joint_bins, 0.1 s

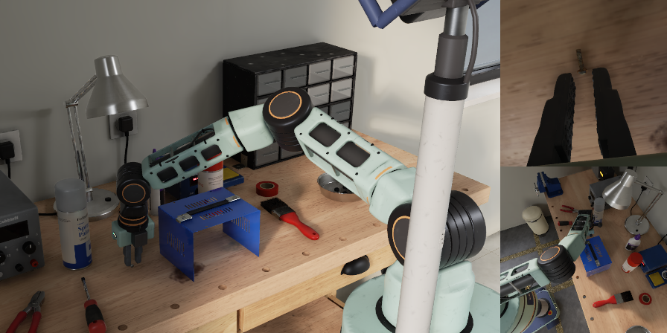R joints 17 76 57 76 -74 59 -113, 706 139 5, 14 -3 -99, -24 -97 0, 14. Torso joints 275. Camera -419 971 884, 61 -68 -41, -74 -68 2

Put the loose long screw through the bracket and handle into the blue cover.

128 128 128 128 128 128 128 46 128
